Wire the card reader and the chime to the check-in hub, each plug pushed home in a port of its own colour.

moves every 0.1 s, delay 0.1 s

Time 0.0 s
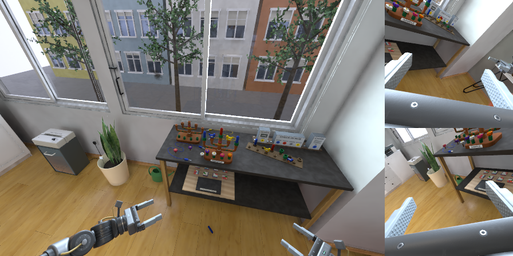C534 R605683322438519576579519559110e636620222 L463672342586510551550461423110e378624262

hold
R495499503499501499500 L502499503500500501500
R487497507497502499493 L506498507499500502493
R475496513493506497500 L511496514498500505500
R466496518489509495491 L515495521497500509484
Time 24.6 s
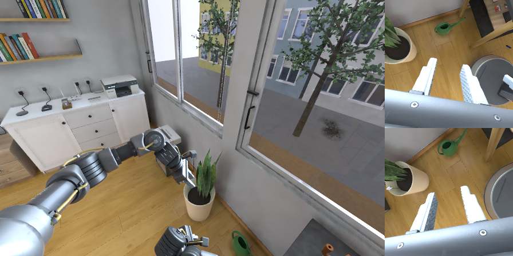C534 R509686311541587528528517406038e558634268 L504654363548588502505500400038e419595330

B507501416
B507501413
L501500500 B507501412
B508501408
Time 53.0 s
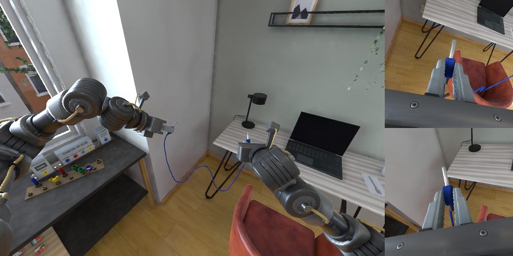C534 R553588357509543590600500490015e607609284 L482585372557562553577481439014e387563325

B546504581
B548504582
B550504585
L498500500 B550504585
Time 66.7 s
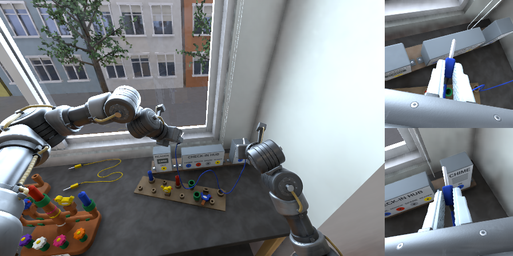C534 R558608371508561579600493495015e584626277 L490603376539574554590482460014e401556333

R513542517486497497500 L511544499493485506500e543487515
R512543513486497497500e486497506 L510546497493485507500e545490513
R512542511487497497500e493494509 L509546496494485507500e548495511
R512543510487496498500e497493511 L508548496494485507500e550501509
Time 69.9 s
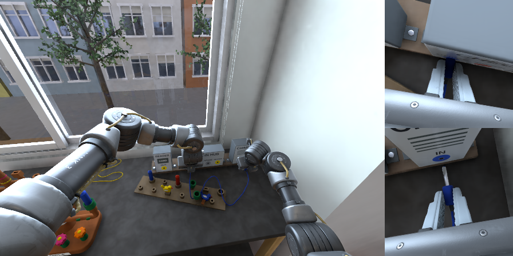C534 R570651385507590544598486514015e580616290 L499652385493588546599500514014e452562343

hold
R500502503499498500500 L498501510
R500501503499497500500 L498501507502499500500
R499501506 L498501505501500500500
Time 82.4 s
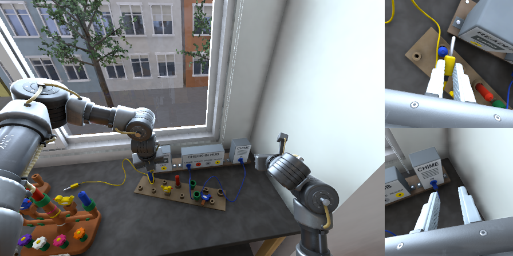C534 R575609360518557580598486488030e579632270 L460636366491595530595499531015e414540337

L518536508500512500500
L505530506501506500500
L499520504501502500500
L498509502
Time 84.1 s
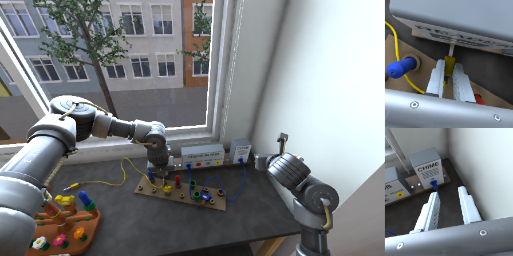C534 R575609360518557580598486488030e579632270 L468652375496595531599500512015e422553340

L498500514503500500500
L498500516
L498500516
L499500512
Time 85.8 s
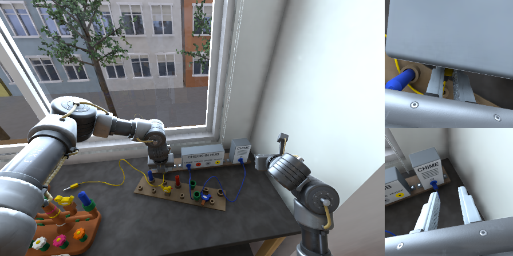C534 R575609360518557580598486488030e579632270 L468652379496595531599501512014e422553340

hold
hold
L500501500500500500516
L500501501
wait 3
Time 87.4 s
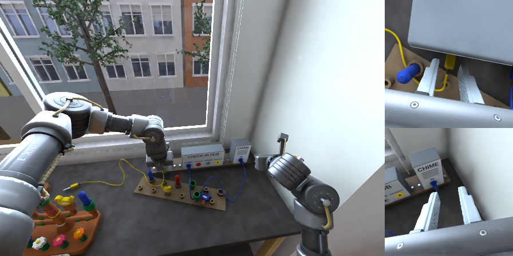C534 R575609360518557580598486488030e579632270 L466645376496595532599501512030e418548339

L458471478499498500500
L450481481497490499500e456485480
L448489484495480498500e460491480
L449496487494472497500e466498482
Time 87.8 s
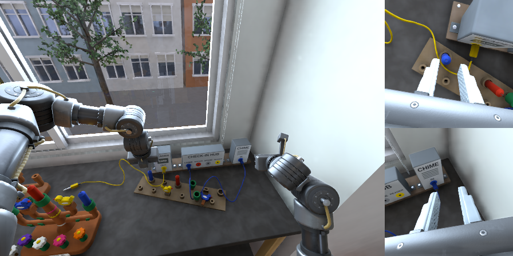C534 R575609360518557580598486488030e579632270 L451632367495595530599500517030e402540333

L452500490494469497500e472501484
L452501493495467498500
L453503494495467500500
L454505495496468501500
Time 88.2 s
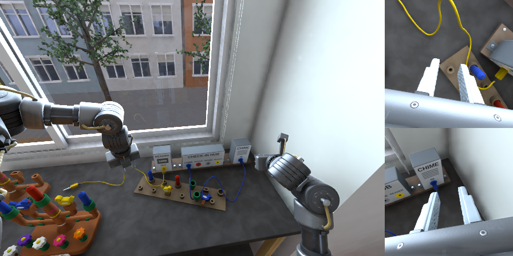C534 R575609360518557580598486488030e579632270 L431631363489597520583499555030e390540325

L454506496496468501500e486500490
L454507498497467502500e491498493
L454508499498467503500e495500496
R500500500 L455510500498468504500
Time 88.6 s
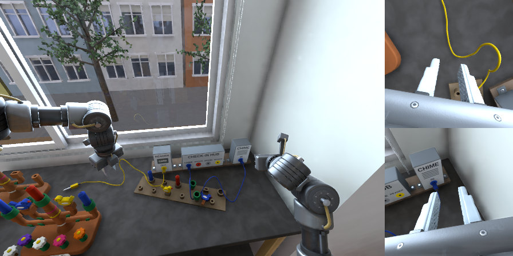C534 R575609360518557580598486488030e579632270 L412634361481598507550503587030e384541321

L455511501499468505500
L455512502499468506500
L456513502500468507500
L457513503500469508500
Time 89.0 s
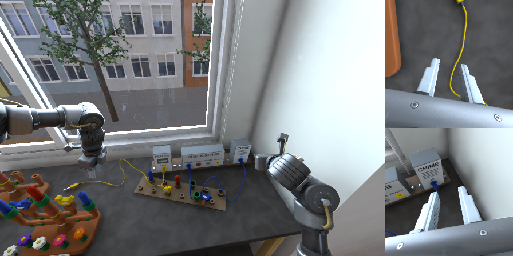C534 R575609360518557580598486488030e579632270 L394638362475597494505507600030e382544321

L458515503501469509500
L457518503501470510500
L458520503502473510500
L464518504501482507500
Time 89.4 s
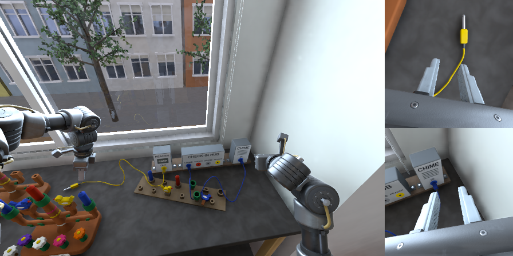C534 R575609360518557580598486488030e579632270 L376644363469593482461504592030e386551324

L475515503501492503500
L487508502
L495502500501500501500
hold
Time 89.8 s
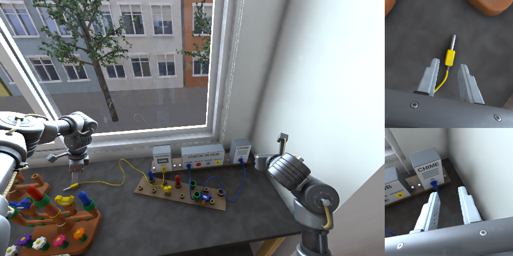C534 R575609360518557580598486488030e579632270 L365651364467592478446501584030e390558327

hold
hold
L498507499
L495514497
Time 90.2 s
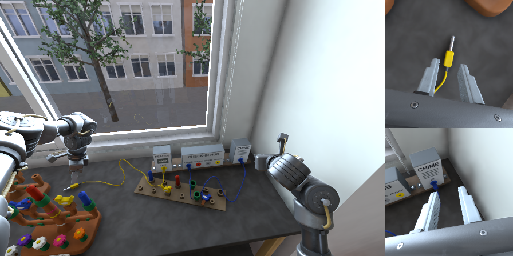C534 R575609360518557580598486488030e579632270 L365650364466591478446500584030e389557327

L494519497
L494521497
L497518498e505510504
Re501500500 L498514499
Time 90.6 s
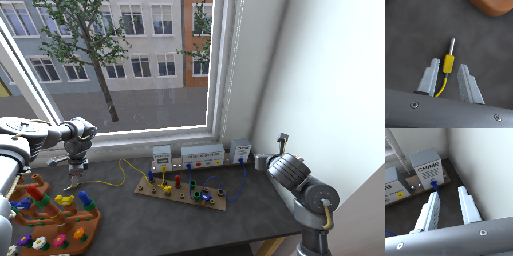C534 R575609360518557580598486488030e579632270 L363657363466591478446500584030e390562327

L500507500
hold
hold
L500499500500500500470
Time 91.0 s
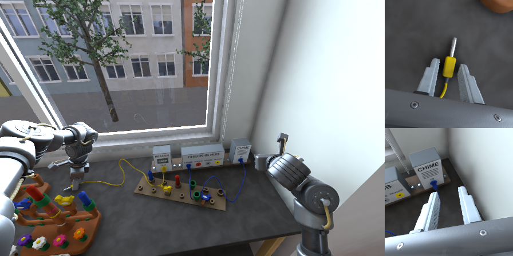C534 R575609360518557580598486488030e579632270 L362661363466591478446500584030e391564327

hold
hold
L500500500
hold
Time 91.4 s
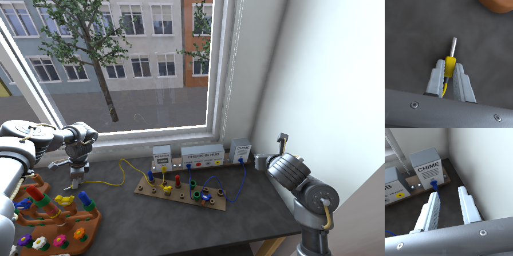C534 R575609360518557580598486488030e579632270 L362661363466591478446500584014e391564327

hold
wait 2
L504490498
L509479496
L516464493
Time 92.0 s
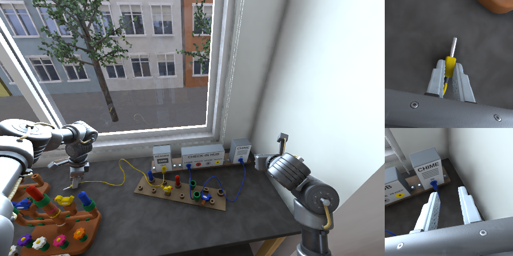C534 R575609360518557580598486488030e580632270 L363659362466591478446500584014e391563327

L523455489
L530451487e489461491
L534452487e497459495
L537454487e506456499
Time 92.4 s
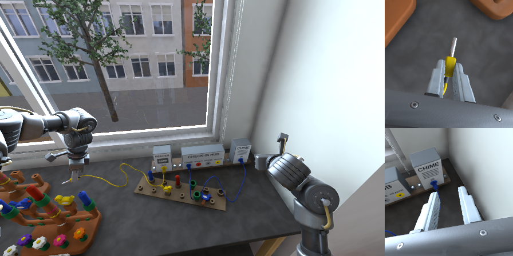C534 R575608360518557580598486488030e579632270 L373641358466592479446499584014e384550323

L540456488e511456500
L541459487e516457501
L544460488e520460502
L546463490499501499500e522463502
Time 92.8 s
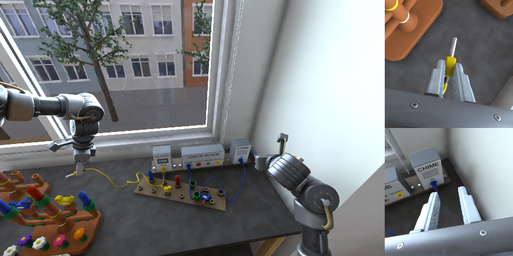C534 R575609360518557580598486488030e580632270 L389624353466591479446499584014e387533322

L549465492499504497500e524465501
L551468495499509495500e523467500
L553472497500514493500e521472499
L557475499500519492500
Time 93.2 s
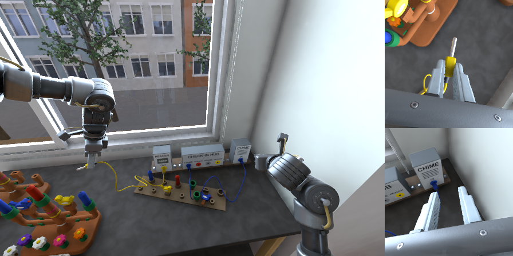C534 R575609360518557580598486488030e579633270 L408610351468593481454502589014e396519322

L557479501501521491500
L558483504501522491500
L560487506502522492500
L560493507502522493500e531490507
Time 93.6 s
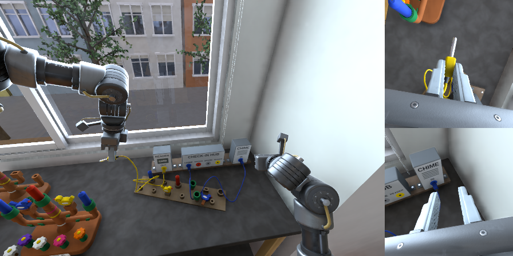C534 R575609360518557580598486488030e580632270 L432602352475596492482504598014e404510323

L561496509502523493500e533492508
L560501511503523494500e534496509
L560504513504522494500e535500510
L558509514504522495500e533507512
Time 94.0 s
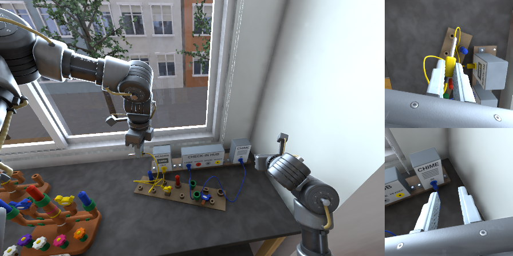C534 R575609360518557580598486488030e579632270 L456601356482598502515500599014e418507326

L558512515505522495500
L557516515505522496500
L557518516506523497500
L555521517506523497500
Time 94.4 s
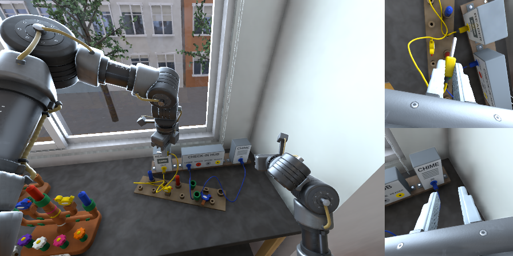C534 R575609360518557580598486488030e579632270 L480606362490599513544493589014e433511331

L553523517507523498500
L552527517507522498500
L551529517508522499500e540521504
L549531517509522499500e540522502
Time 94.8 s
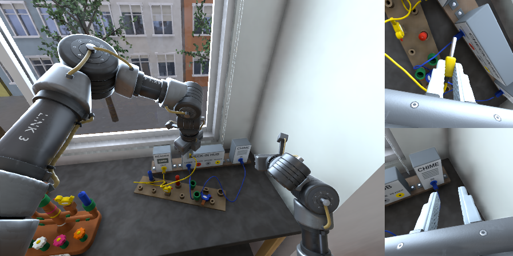C534 R575609360518557580598486488030e579632270 L502616368498597523570485570014e450518335

L547533516509522500500
L546536516509522501500e535536503
L544537516510521501500e529544504
L542541515510521501500e523552504
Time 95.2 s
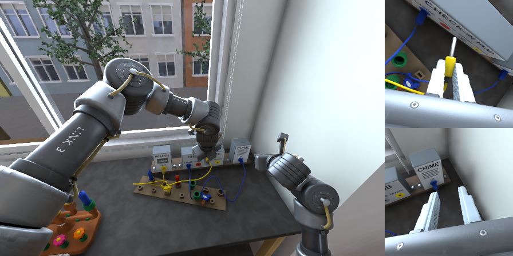C534 R575609360518557580598486488030e579632270 L521630375506594533588479543014e466529336

L538542513510520502500e521553501
L529540510508515502500e519547498
Re500500501 L522535507506510501500e516541496
L513527505e508532497
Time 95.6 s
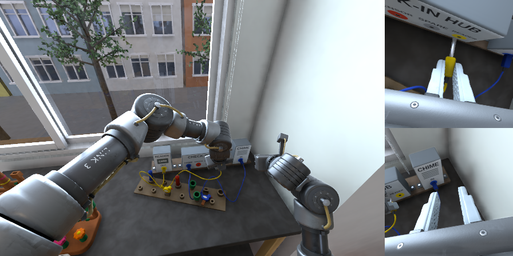C534 R575609360518557580598486488030e579632270 L536646379514590541596478517014e475550336

L506520503502502500500e507522497
Re500500500 L502510501e503512498
hold
hold
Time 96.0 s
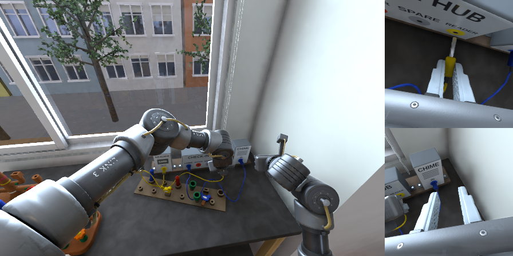C534 R575609360518557580598486488030e580632270 L539654380515589543596477514014e479559334

hold
hold
L500500504
L500499507
L500499507
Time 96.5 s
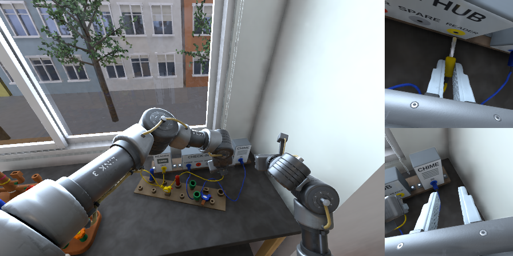C534 R575609360518557580598486488030e579632270 L539653380515589543596477514014e478560335

L499499506
L499500506
L498500509
L498500514
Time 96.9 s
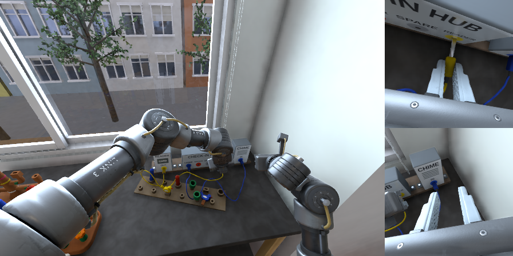C534 R575609360518557580598486488030e579632270 L539653383515589542596478514014e479560335

L498500515502500500500
L497500515502499501500
L497500515503499501500
L496500518
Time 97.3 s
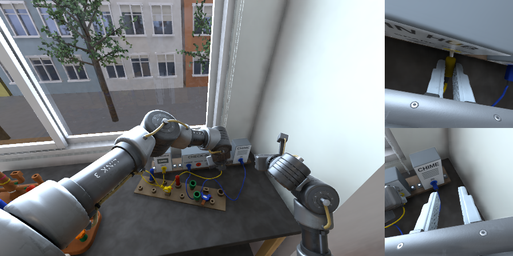C534 R575609360518557580598486488030e579632270 L538653387514589543596478514014e480561334

L496500518
L497500515
L497500515
hold
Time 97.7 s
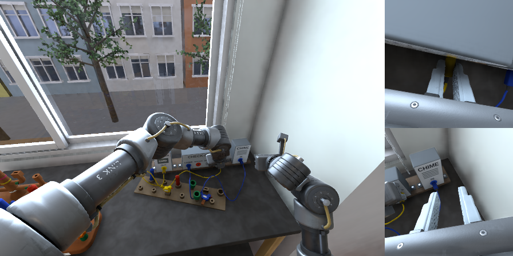C534 R575608361518556580598486488030e579633271 L538653391514589543597479514014e481563335

hold
hold
L497500511
L498501507501499500500
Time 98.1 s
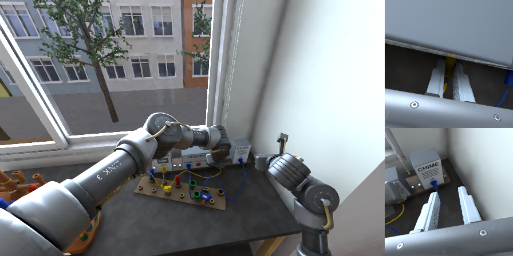C534 R575608361518556580598486488030e579633271 L538653390514589543597479514014e481562335

L499501502500500500500
L501501497499500500500
L501501496
hold
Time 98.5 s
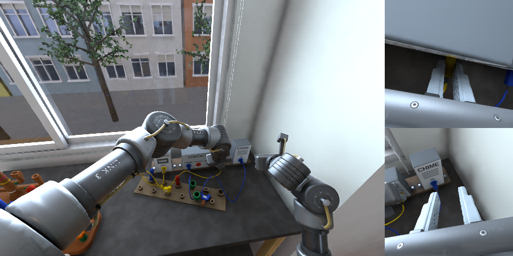C534 R575609360518557580598486488030e579632270 L538653389514589543597479514014e480562334

L501501497499501500500
hold
hold
L500501499499500500516
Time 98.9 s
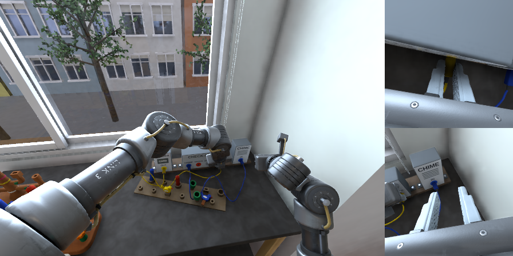C534 R575609360518557580598486488030e579632270 L538653389514589543597479513014e480562334

L500501501500500500500
hold
hold
L499500500
